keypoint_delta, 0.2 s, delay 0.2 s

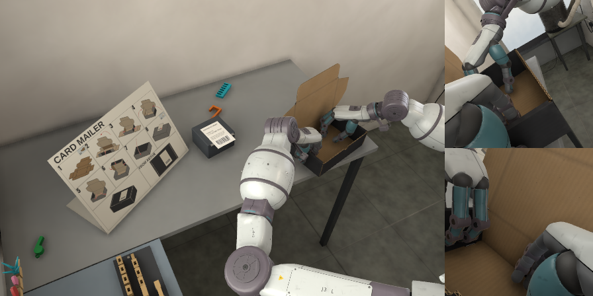R 409 1053 997, -30 95 -2, -84 -25 47, 24, tips 22 37 153, 30 80 154, 6 81 155. L 296 1043 882, 7 100 6, -78 10 -62, 18, tips 22 -43 151, 30 -81 154, 6 -82 154. Base. Camera 1081, 0 75 66, 100 0 0

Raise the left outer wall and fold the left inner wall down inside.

R499511501511503494491498505t497488502i500500500m500499500 L473505482557492545527486521t502486495i500519494m500509497 B500500500
